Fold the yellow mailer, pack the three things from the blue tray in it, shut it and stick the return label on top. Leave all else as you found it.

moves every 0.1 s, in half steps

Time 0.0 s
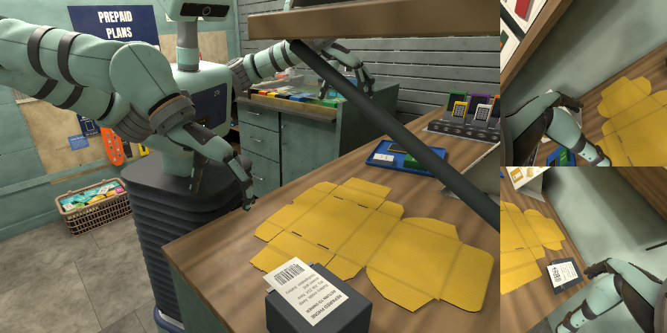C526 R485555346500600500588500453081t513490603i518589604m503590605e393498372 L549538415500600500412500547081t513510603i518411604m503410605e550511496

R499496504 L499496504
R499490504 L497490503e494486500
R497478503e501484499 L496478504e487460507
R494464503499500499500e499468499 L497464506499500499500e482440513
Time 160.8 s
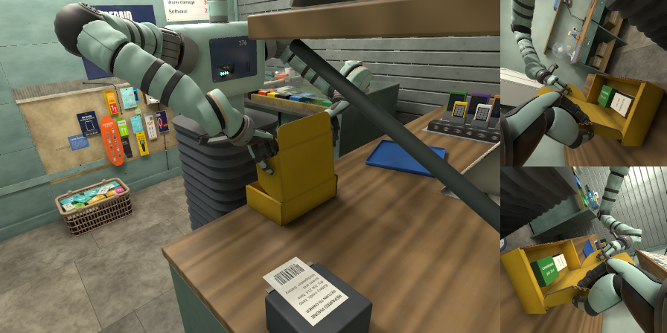C526 R508575406536592485566486574000t511528603i517536601m503545603e420496403 L548575439505592461587515547000t510470603i517463602m503452603e579559532

R500512528495526481500t505524489m501492496 L474512507480474502500
R497518531491520480500i499489494m501494498 L471520510478480495500i499511494m500504499
R493528530485512477500i499487492m501497499 L474528512476486488500i499512493m500502499
R490536528478506476500i499485491 L476536514473494483500i499514492m500501500e443558549
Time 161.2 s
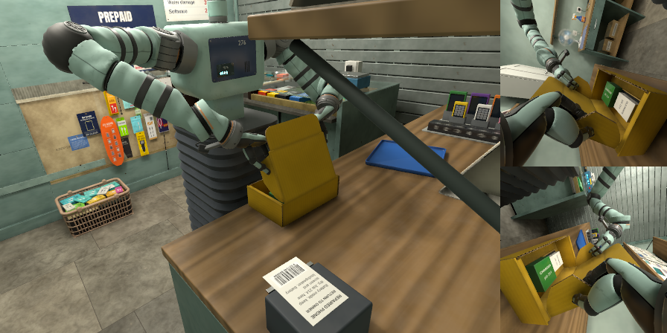C526 R506579412548583471573481566000t512529603i517539603m504541602e411503405 L543579442517583446581520556000t512469603i517460603m503455602e571570541

R489538522475502477500 L479538516473498480500e441552552
R491538521472498477500 L482536516472500477500e446542556
R489540519471498476500m500499500 L484538516471502476500t505477490i499516491m501502499e450532554
R490540518472498477500 L486540514472502477500e452526554
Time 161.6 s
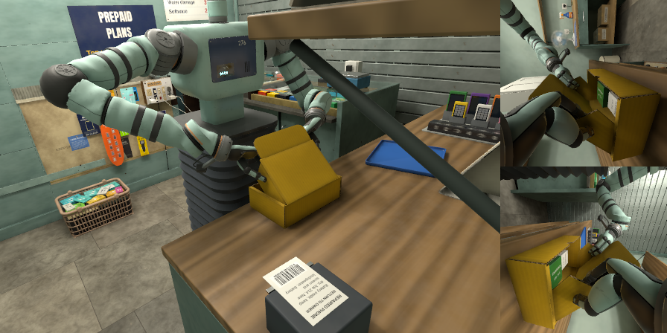C526 R504585416560568457570483569000t511529602i517539603m504541602e400522410 L540585445528568432583518553000t511469603i517460603m503456602e559579554

R494542513472500477500t506523490i499484490 L490540512472502477500
R495540509474500478500 L494540511474500478500
R496526505486500488500 L496528505486500486500i499517490
R500512500497500497500i499483489
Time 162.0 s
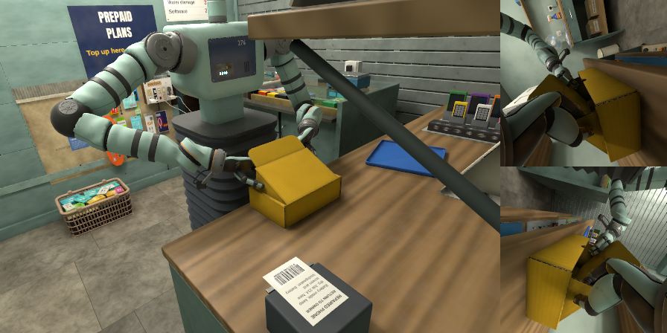C526 R502591417568549446568485572000t510530602i517539603m504542603e391542421 L539591447537549421585515550000t511468603i517459604m504456602e552582563

Lt505479490i499518489m500503499
L501504498502502501500
hold
Ri499481488m499499499
L501504498
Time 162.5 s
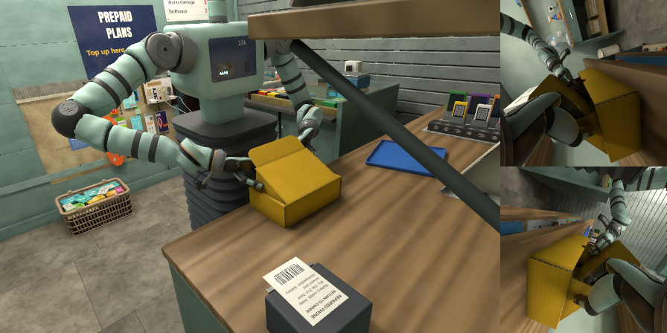C526 R502591417568548445568486572000t510530602i517539603m504542603e391543422 L539591447537549421586515549000t511468603i517459604m504456602e552582563

R503506497505500504500 L504506495504502501500
R504508493506500505500t508521491i499481487m500499500 L509506492507502504500t506479491i499519488m500503498
R510504485508498506500 L513502487509500505500
R515500479509496508500 L514500483508498506500
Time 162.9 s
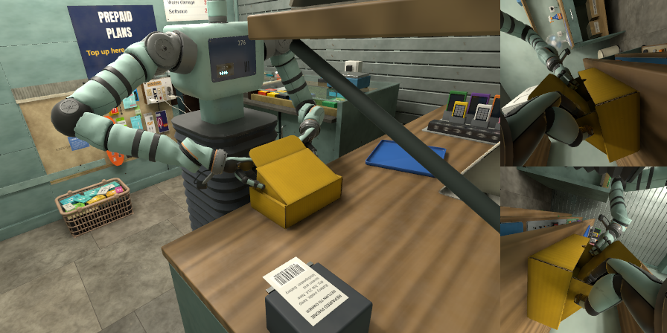C526 R503591416567551446568486572000t510531602i517540603m504543603e392541420 L540591446536551422585515550000t511468603i517459604m504456602e554581561

R514500480 L511500483508500506500
R510502485506498505500i499479486 L510500488507500504500
R506502492 L508502494
hold
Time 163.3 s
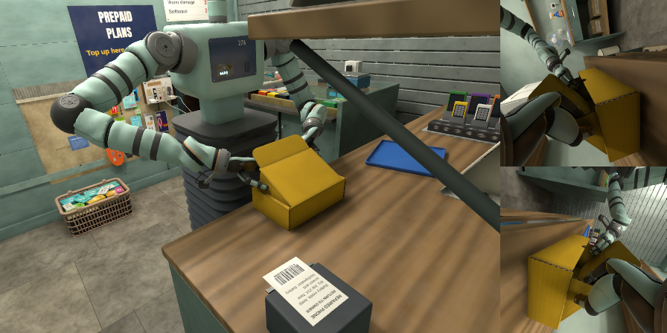C526 R505590414567554448568485572000t510531602i517540603m504543604e395538417 L541590444536554423585516551000t511468603i517459604m504456602e555581558

hold
R504504495505500504500t507515495i499484490 L505504497505502504500t505485494i499515491m500502499
R503502497506500505500t502505499i500494497m500499500 L505502497506502505500t502495498i500505497m500501499
R503502497508500506500t500499500i500501500m500501500 L505502497507502504500t500501500i500499500m500499500
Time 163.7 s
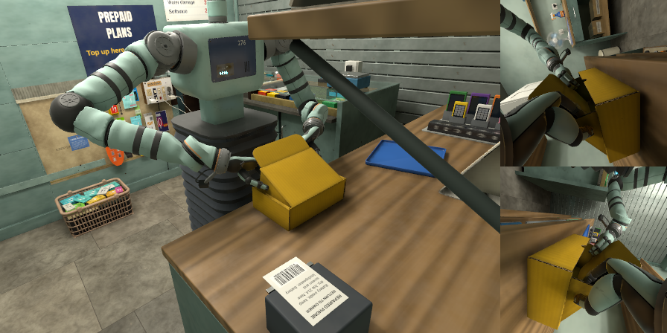C526 R505590414566555449568485572000t510530603i517540603m504543604e395537416 L541590443535555424585517551000t511468603i517458604m504456602e556581558

R503502497508502506500t500499500i500501500m500502500 L505500497507502504500t500501500i500499500m500499500
R501496498508500506500t501498500i500501500m500502500 L505496497509504505500t501502500i500498500m500498500
R500490500506498505500t501498500i500502500m500503500 L504492498509504505500t501502500i500498500m500497500
R502488501506498508500t501495500i500507500m500507500 L503488503509502505500t501504500i500496500m500496500
